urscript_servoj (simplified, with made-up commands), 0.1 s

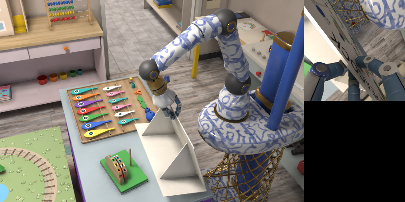R joints -8 18 1 100 5 86 -109, 394 69 290, -41 2 -91, -40 89 20, 0, tips 0 -7 146, 9 5 147, -6 2 146. Torso joints 548. Base. Camera 836 960 1140, -29 -73 -62, -94 35 2
servoj([-0.1354, 0.3118, 0.0105, 1.7426, 0.0796, 1.5025, -1.9102])
rq_move(255)
set_thumb([0.000, -0.007, 0.146])
set_index([0.009, 0.005, 0.147])
set_middle([-0.006, 0.002, 0.146])
set_torso([0.548])
set_base([0.000, 0.000, 0.0000])

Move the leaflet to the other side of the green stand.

servoj([-0.1484, 0.3359, 0.0060, 1.6861, 0.1303, 1.5231, -1.7973])
rq_move(233)
set_thumb([0.000, 0.009, 0.136])
set_index([-0.014, -0.008, 0.131])
set_middle([0.015, -0.009, 0.130])
set_base([0.000, 0.000, 0.0001])
